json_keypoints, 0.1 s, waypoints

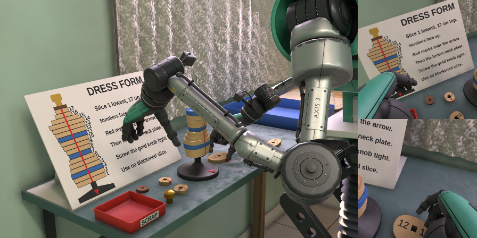R 419 -29 26, 7 39 -92, 98 -19 -1, 40, tips 15 9 124, 15 85 126, 6 44 74, -10 40 65, -21 39 59. L 372 312 173, 1 -39 -92, -100 -1 0, 96, tips 15 12 123, 21 -106 124, 4 -106 125, -13 -107 122, -28 -104 102. Camera -295 1054 496, 60 -75 -27, -78 -62 -2
{"right": {"points": [410.4, -74.8, 136.8, 389.1, -22.8, 26.6, 448.0, -34.3, 26.1], "thumb": [15.2, 9.2, 124.4], "index": [15.5, 84.7, 125.6], "middle": [6.5, 43.9, 74.3], "ring": [-9.5, 40.0, 65.5], "little": [-21.3, 39.4, 59.2]}, "left": {"points": [371.3, 358.4, 283.5, 313.9, 311.6, 172.7, 429.9, 312.6, 173.0], "thumb": [15.1, 12.0, 123.1], "index": [21.1, -105.7, 124.2], "middle": [4.0, -106.2, 125.3], "ring": [-12.5, -106.9, 121.5], "little": [-28.1, -104.4, 102.2]}}

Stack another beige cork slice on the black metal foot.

{"right": {"points": [409.8, -75.1, 131.0, 389.7, -23.3, 20.9, 446.2, -34.3, 20.4], "thumb": [15.2, 11.4, 124.4], "index": [15.5, 81.7, 125.6], "middle": [6.7, 43.9, 73.5], "ring": [-9.6, 40.0, 65.2], "little": [-20.9, 39.6, 58.4]}, "left": {"points": [371.2, 359.1, 283.2, 313.8, 312.3, 172.3, 429.8, 313.4, 172.6]}}
